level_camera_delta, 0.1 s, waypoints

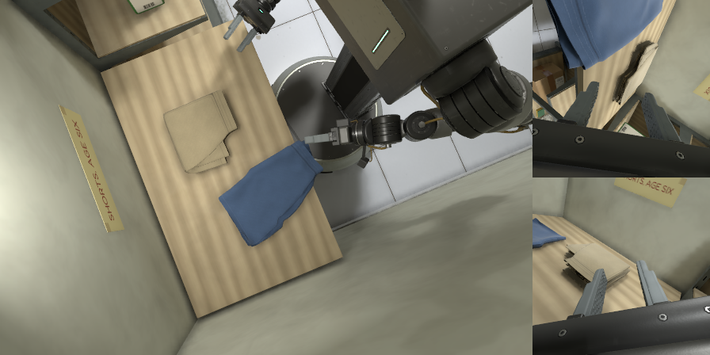R -87 1068 454, -58 3 -81, -68 -57 46, 40. L 137 1123 189, -88 47 -4, -46 -87 -20, 57. Base. Camera 1226, 0 100 7, 100 0 0

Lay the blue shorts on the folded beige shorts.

R500500501500500501500 L530510480497495505500 B500500500
